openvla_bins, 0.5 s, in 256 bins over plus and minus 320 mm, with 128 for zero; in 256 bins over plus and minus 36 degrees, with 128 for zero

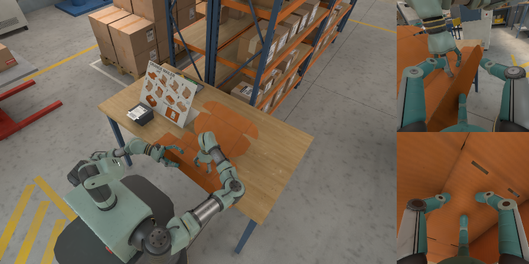R 39 192 1322, -2 64 77, -63 59 -50, 55, tips 0 -35 146, 31 17 146, -30 20 146. L -106 152 1236, 94 33 -4, -20 46 -86, 90, tips 0 45 147, 39 -23 146, -60 -36 144. Base. Camera 1952, 1 -64 -76

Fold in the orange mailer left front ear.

128 128 128 128 128 128 104 128 128 128 128 129 128 128 127 128 95 120 142 114 117 147 133 128 128 128 128 128 128 136 133 129 128 128 128
